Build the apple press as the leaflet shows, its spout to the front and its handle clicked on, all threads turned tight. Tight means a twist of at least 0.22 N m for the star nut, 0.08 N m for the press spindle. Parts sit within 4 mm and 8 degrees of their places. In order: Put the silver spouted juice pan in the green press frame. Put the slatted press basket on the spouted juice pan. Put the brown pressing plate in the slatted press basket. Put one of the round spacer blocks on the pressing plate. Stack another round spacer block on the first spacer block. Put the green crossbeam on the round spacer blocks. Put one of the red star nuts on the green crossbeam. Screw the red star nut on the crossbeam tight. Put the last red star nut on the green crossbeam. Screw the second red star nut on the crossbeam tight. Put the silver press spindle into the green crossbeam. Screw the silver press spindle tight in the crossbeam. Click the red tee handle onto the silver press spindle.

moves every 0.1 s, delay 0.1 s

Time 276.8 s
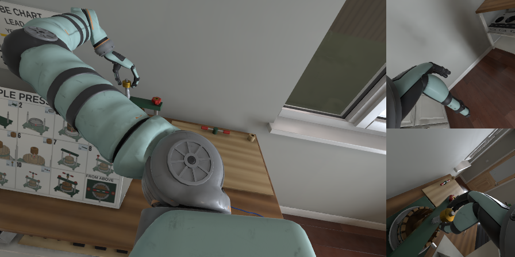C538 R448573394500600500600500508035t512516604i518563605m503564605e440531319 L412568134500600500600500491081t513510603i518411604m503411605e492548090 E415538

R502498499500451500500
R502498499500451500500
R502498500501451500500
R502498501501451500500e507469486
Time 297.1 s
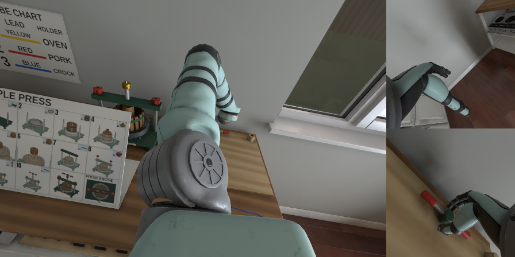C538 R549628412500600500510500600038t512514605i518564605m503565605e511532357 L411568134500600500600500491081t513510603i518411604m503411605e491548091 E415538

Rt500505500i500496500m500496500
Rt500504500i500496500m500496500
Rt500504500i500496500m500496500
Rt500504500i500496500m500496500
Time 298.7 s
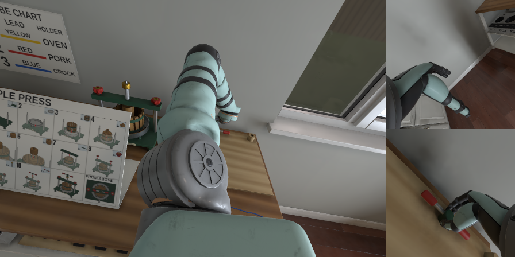C538 R549628412500600500510500600020t513522604i518555605m503554605e511532357 L411568134500600500600500491081t513510603i518411604m503411605e491548090 E415538

R499490500i500493499m501496499
R497476500
R488467501
R472465503t500511497i499493498m500495498
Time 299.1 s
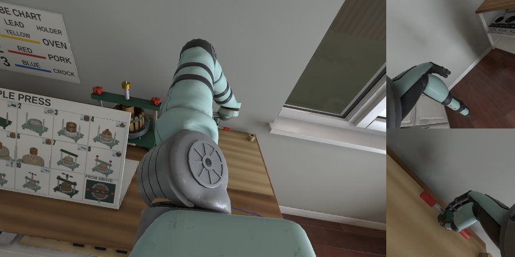C539 R546620413500600500510500600019t512522604i518555606m504554606e504528356 L411568134500600500600500491081t513510603i518411604m503411605e491548090 E415538

R461466504t501513496i499492497
R457468505t501515496m500494498
R456469504i500491497
R456469503
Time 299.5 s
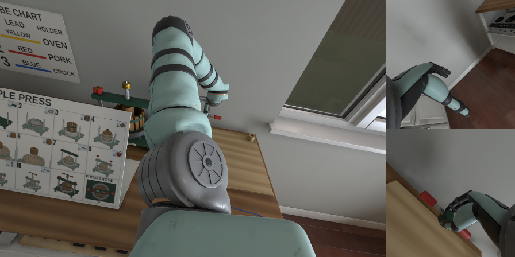C538 R528606415500600500510500600019t512523604i518554605m503554606e487518351 L411568134500600500600500492081t513510603i518411604m503411605e492548090 E415538

R457469500e470479480
R457469497e471479477
R457469494e471481475
R457470492
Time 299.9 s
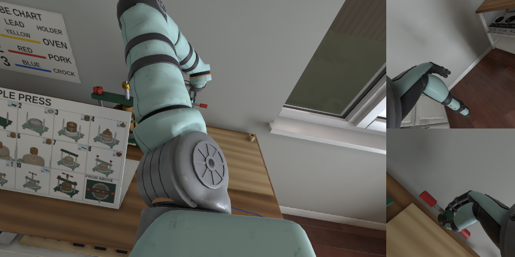C538 R510594415500600500510500600019t512523604i519554605m503554606e477511343 L412568134500600500600500492081t513510603i518411604m503411605e492548090 E415538

R457470490
R457471489
R457471487
R458471485
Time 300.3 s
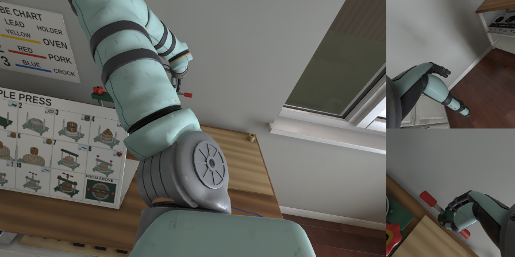C538 R491581410500600500510500600019t512523604i519554605m503554606e464505331 L412568134500600500600500492081t513510603i518411604m503411605e492548091 E415538

R458471485
R458472485
R459472484499499500500
R459471484e483501469
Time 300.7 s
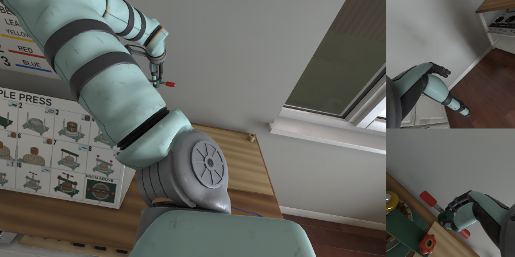C538 R469568403500600500509500600019t512523604i519554605m503554606e449505312 L412568134500600500600500492081t513510603i518411604m503411605e492548091 E415538

R458471484e486502471
R458472484e487504473
R465483487
R478501492
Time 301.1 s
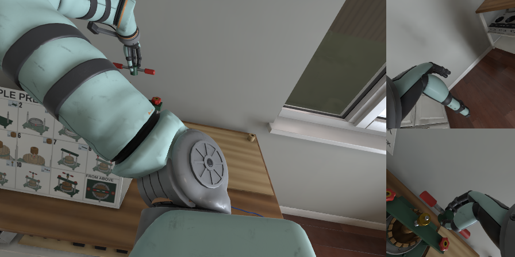C538 R453557396500600500509500600019t512523604i519554605m503554606e445506302 L412568134500600500600500492081t513510603i518411604m503411605e492548091 E415538

R489510496
R497506499
hold
Rt502515496m500494497
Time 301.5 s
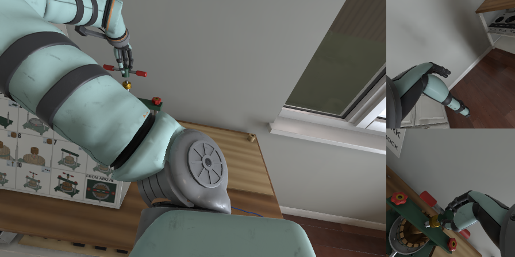C538 R448560394500600499509501600019t512523604i519554605m503554606e442508299 L412568134500600500600500491081t513510603i518411604m503411605e492548091 E415538

hold
hold
hold
hold
hold
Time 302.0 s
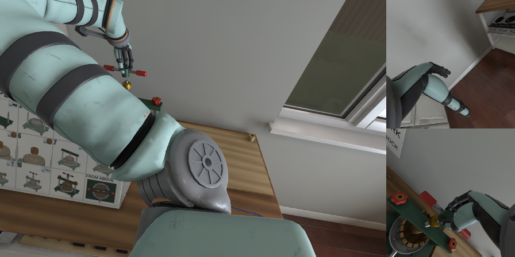C538 R448560394500600499509501600019t513523604i519554605m503554605e442508299 L412568134500600500600500491081t513510603i518411604m503411605e492548091 E415538

hold
R502504500502500501500
R502510500504501502500
R501510500503501502500
R501508500
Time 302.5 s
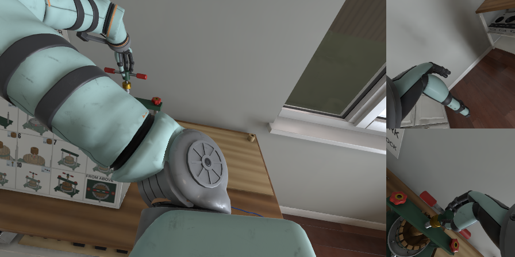C538 R448563395498600503510497599019t513523604i519554605m503554605e441509299 L412568134500600500600500491081t513510603i518411604m503411605e492548091 E415538

hold
R501500500
hold
hold
hold
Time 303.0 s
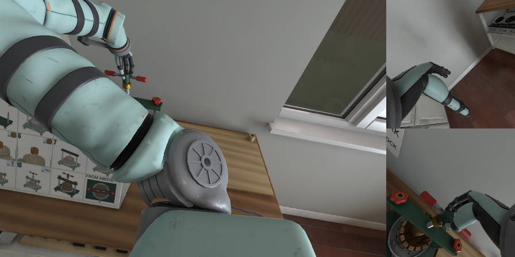C538 R448565395498600503510497599019t513523604i519554605m503554605e441510299 L412568134500600500600500491081t513510603i518411604m503411605e492548091 E415538

hold
hold
R501502500
R501504500
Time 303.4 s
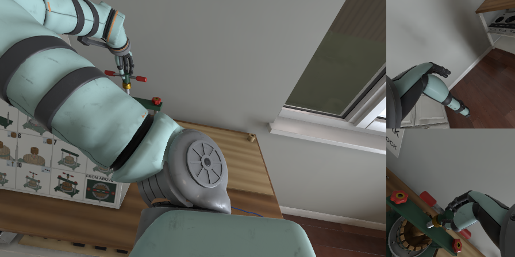C538 R448565395498600503510497599019t513523604i519554605m503554605e441510299 L412568134500600500600500491081t513510603i518411604m503411605e492548091 E415538

hold
R501500501
hold
R501500500
hold
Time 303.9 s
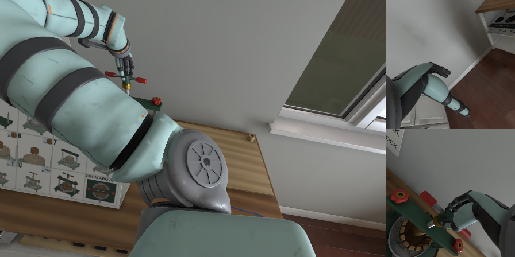C538 R448567395498600503510497599018t513523604i519554605m503554605e440511299 L412568134500600500600500491081t513510603i518411604m503411605e492548091 E415538

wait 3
R501502501t503524491i498484494m501491497
R501504501t505535482i498477489m501487495
R501506501t505536482i498476489
R501507501t505536481i499475488m501486494
R501509501m501485494
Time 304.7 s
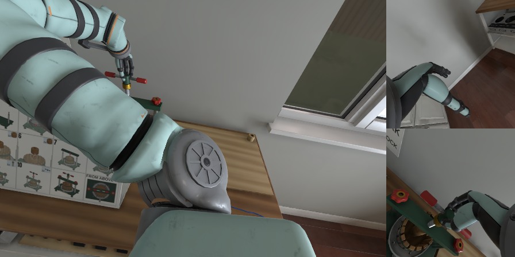C538 R448567395498600504510496599017t513525604i520554605m503554605e440511300 L412568134500600500600500492081t513510603i518411604m503411605e492548091 E415538

R501511502t504535482
hold
hold
hold
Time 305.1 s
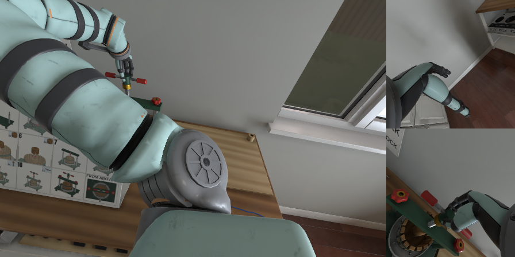C538 R447568395498600504510496599017t513525604i517554605m504554605e440512300 L412568134500600500600500492081t513510603i518411604m503411605e492548092 E415538

R501506502
R501503501
R501501501
R502498501
R502496501t505536481i499476489
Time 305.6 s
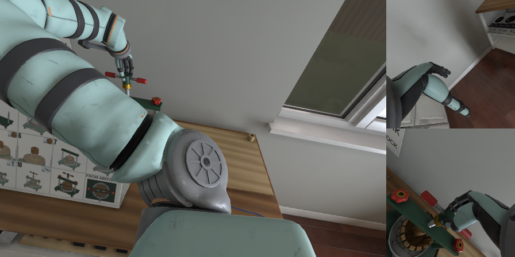C538 R448567395498600503510497599017t513524604i517554605m504554605e440511299 L412568134500600500600500491081t513510603i518411604m503411605e492548091 E415538

R501495501
hold
hold
hold
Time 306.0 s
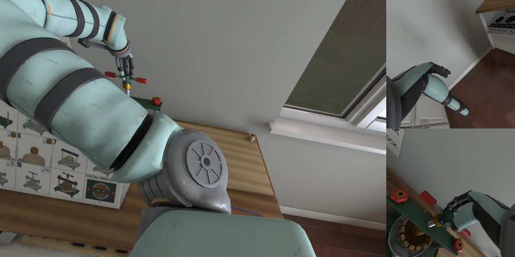C538 R448567394498600503510497599017t513524604i521553605m504554606e440511299 L412568134500600500600500491081t513510603i518411604m503411605e492548091 E415538

hold
hold
R501497501
R501499501e501498500
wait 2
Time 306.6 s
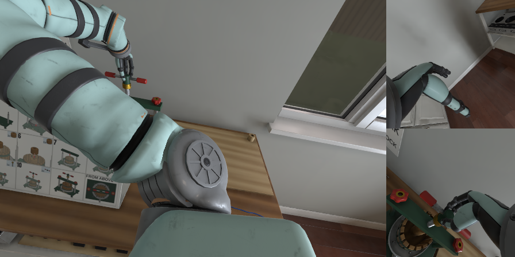C538 R448567395498600503510497599016t513524604i521553605m504554606e441511299 L412568134500600500600500492081t513510603i518411604m503411605e492548091 E415538

hold
Rt503529487i496482492m500489495
Rt501511497i498494498m500496498
Rt500499500i501500500m500501500
Rt500499500i501501500
R501499500t500499500i501502500m500502500
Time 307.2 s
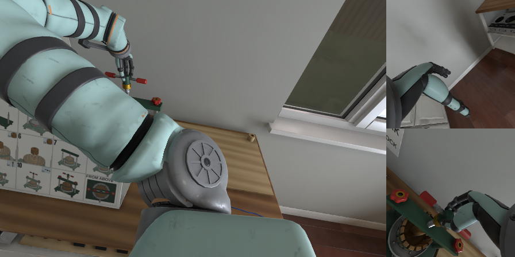C538 R448567395498600503510497599021t513521604i521554605m504555606e441511299 L412568134500600500600500491081t513510603i518411604m503411605e492548091 E415538

Rt500499500i500502500m500502500
Rt500495500i500506500m500506500
Rt500489499i499511500m500511499
Rt500491500i498510501
Ri498507500
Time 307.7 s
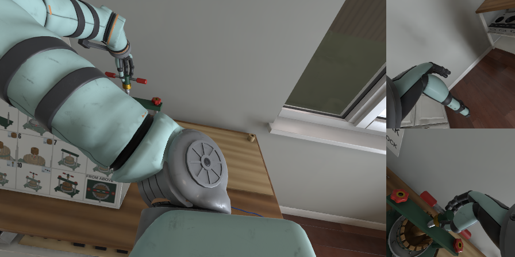C538 R448567395498600503510497599035t513515604i520562605m504563605e441510299 L412568134500600500600500491081t513510603i518411604m503411605e492548091 E415538

Rt500499500i498502500
hold
Ri499500500
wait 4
R501499501
hold
hold
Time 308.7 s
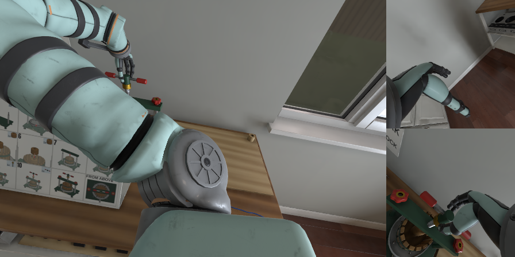C538 R448567395498600503510497599042t513512604i518566605m504567605e441511299 L412568134500600500600500491081t513510603i518411604m503411605e492548091 E415538

R501486500
R503473500t500497500i500503500m500503500
R512467496t500491500i500509500m500508500
R523466492i500509500
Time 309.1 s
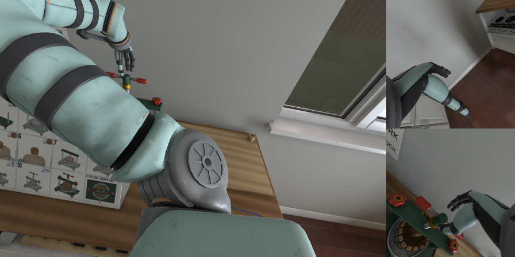C538 R450558394498600503510497599047t513510604i518569605m504570605e443507297 L412568134500600500600500491081t513510603i518411604m503411605e492548091 E415538

R534475489m500506500e514479493
R542485487e516478492
R545490486e516480493
R545491485e517481494
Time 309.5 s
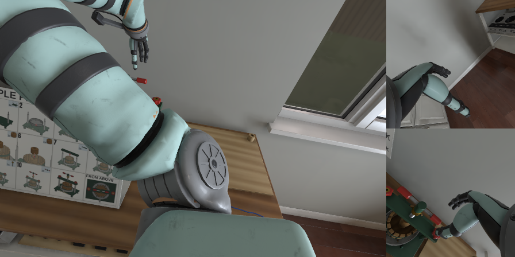C538 R467549388497600504510497599059t513503604i518575605m504575605e450497294 L412568134500600500600500492081t513510603i518411604m503411605e492548091 E415538

R545491485e517482495
R542492486e516484497
R533494490e513488498
R523496494
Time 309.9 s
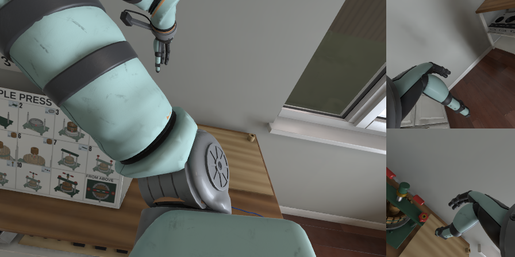C538 R484546382497600504510497599060t513503604i518575605m504576605e458489292 L412568134500600500600500491081t513510603i518411604m503411605e492548091 E415538

R512497497
hold
hold
hold
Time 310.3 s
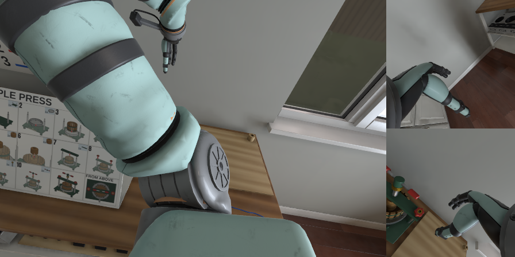C538 R487546381498600503510497599060t513503604i518575605m504576605e459488292 L412568134500600500600500491081t513510603i518411604m503411605e492548091 E415538

hold
hold
hold
hold
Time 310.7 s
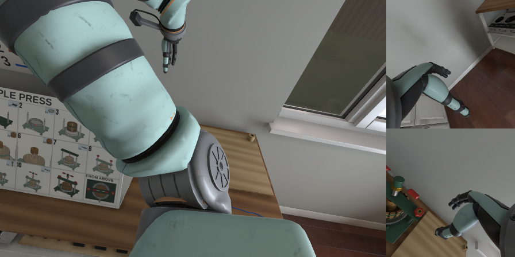C538 R487545381498600503510497599060t513503604i518575605m504576605e459488292 L412568134500600500600500491081t513510603i518411604m503411605e492548091 E415538

hold
hold
hold
hold
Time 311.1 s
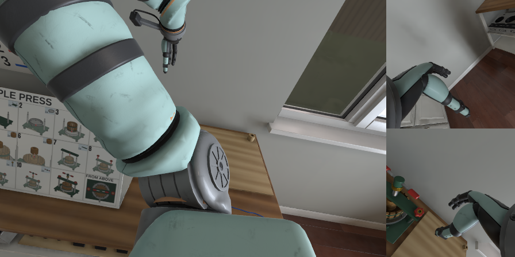C538 R487546381498600503510497599060t513503604i518575605m504576605e459488292 L412568134500600500600500491081t513510603i518411604m503411605e492548091 E415538

done
